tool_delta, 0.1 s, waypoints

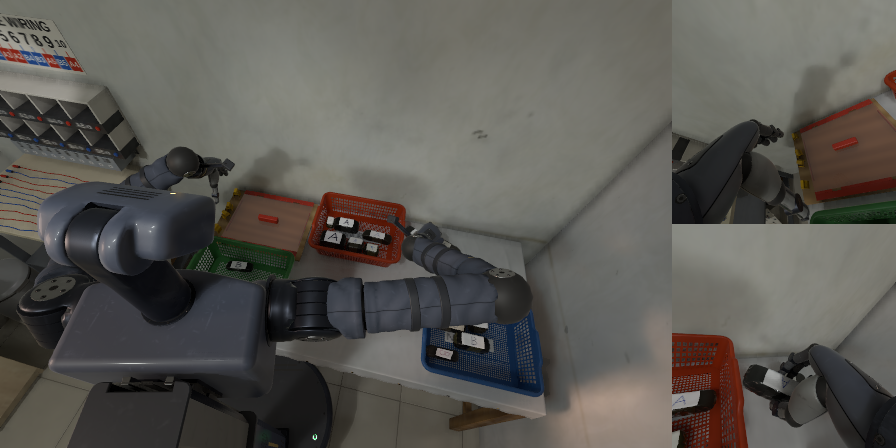R 295 875 592, 0 95 33, 77 -21 61, 29, tips 15 23 124, 23 67 126, 6 67 125, -10 43 56, -22 42 51. L -351 732 688, 0 100 0, 1 0 -100, 96, tips 15 12 123, 21 -106 124, 4 -106 125, -13 -107 122, -28 -104 102. Base. Camera 1780, 1 80 60, 100 -2 0

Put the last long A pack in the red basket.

R563454506507506475485t501516496i499493498m500494498r500499501l500500500 L500500499 B500500500
